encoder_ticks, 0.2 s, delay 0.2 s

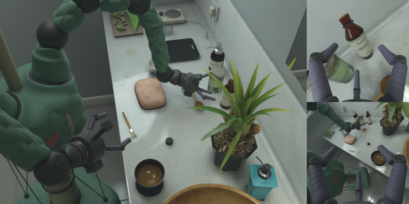R joints 4 16 22 93 47 67 50, 498 -35 366, -7 88 -46, 99 12 8, 102. L joints 49 37 38 81 157 61 -9, 561 575 76, 87 41 -26, 42 -91 -1, 102. Torso joints 333. Camera 923 -442 1110, -39 56 -73, 82 57 0
2098,2229,2298,3108,2577,2807,2622,102,2604,2465,2477,2972,3831,2745,1945,102,333

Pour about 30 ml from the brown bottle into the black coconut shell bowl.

2098,2229,2298,3108,2577,2807,2622,102,2588,2514,2442,2907,3836,2696,1961,102,333
